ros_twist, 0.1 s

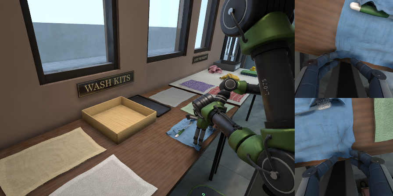R 187 -99 42, 0 0 -100, -11 -99 0, 29, tips 0 -23 146, 12 22 146, -12 22 146. L 188 79 42, 0 0 -100, 14 -99 0, 29, tips 0 24 145, 12 -23 146, -12 -22 147. Base. Camera -16 749 546, 58 -71 -41, -76 -64 4

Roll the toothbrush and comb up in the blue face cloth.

right_twist: {linear: {x: -0.022, y: 0.009, z: -0.017}, angular: {x: 0.00, y: 0.01, z: -0.46}}
right_gripper: {position: 0.029}
right_thumb: {thumb_x: 0.000, thumb_y: 0.000, thumb_z: 0.000}
right_index: {index_x: 0.000, index_y: 0.000, index_z: 0.000}
right_middle: {middle_x: 0.000, middle_y: 0.000, middle_z: 0.000}
left_twist: {linear: {x: -0.009, y: -0.009, z: -0.020}, angular: {x: 0.00, y: 0.01, z: 0.46}}
left_gripper: {position: 0.028}
left_thumb: {thumb_x: 0.000, thumb_y: 0.000, thumb_z: 0.000}
left_index: {index_x: 0.000, index_y: 0.000, index_z: 0.000}
left_middle: {middle_x: 0.000, middle_y: 0.000, middle_z: 0.000}
cmd_vel: {linear: {x: 0.000, y: 0.000}, angular: {z: 0.00}}
